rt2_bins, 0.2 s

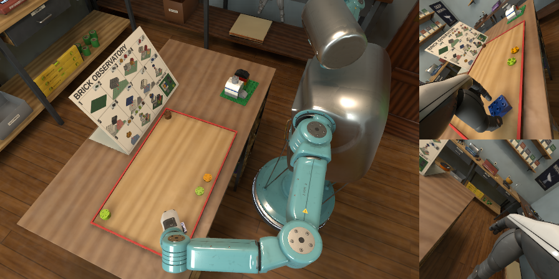R 419 -420 204, 0 0 -100, 98 -20 0, 96, tips 15 -12 123, 21 106 124, 4 106 125. L 408 584 40, 0 0 -100, -73 68 0, 25, tips 15 -19 124, 15 -75 125, 6 -43 74. Base. Camera 229 743 888, 21 -51 -83, -92 -40 1

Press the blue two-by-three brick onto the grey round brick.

0 128 128 128 128 128 128 0 128 128 128 128 128 128 128 128 128 128 128 123 128 128 128 195 129 126 128 128 130 128 128 128 128 128 128 128
